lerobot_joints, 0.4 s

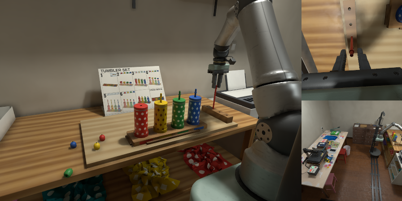R joints 18 30 -16 86 8 66 -36, 528 -278 194, 0 -1 -100, 0 100 -1, 26. Torso joints 468. Base. Camera -148 447 419, 86 -40 -33, -42 -91 1
{"j1.pos": 18.3, "j2.pos": 29.8, "j3.pos": -16.2, "j4.pos": 85.5, "j5.pos": 8.5, "j6.pos": 65.7, "j7.pos": -36.2, "grip.pos": 24, "t1.pos": 468.2, "forward.pos": 0.0, "left.pos": 0.0, "turn_left.pos": 0.0}

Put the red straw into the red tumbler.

{"j1.pos": 18.2, "j2.pos": 29.8, "j3.pos": -16.1, "j4.pos": 85.6, "j5.pos": 8.5, "j6.pos": 65.5, "j7.pos": -36.1, "grip.pos": 7, "t1.pos": 468.3, "forward.pos": 0.0, "left.pos": 0.1, "turn_left.pos": 0.0}
